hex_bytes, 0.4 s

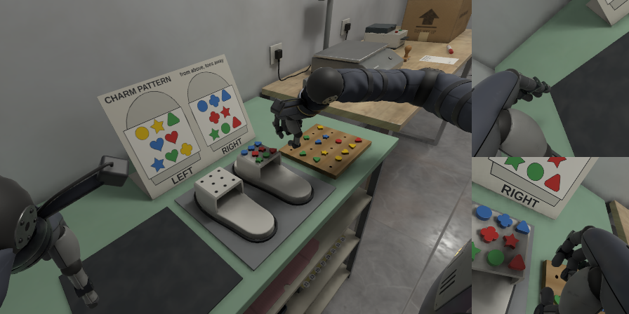R 102 396 606, -1 100 3, -43 -3 90, 16, tips 17 25 106, 17 69 108, 6 43 74, -10 40 66, -21 39 60. L -257 316 204, 0 100 0, 68 0 -73, 96, tips 15 12 123, 21 -103 125, 4 -106 126, -13 -107 121, -28 -104 102. Camera 491, -6 58 81, 100 10 0

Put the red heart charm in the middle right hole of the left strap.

4677A38A47F5813460D3D800800800800800800800800800800800800800800800800800800800800800000800800800800800800800800800800800800800800800
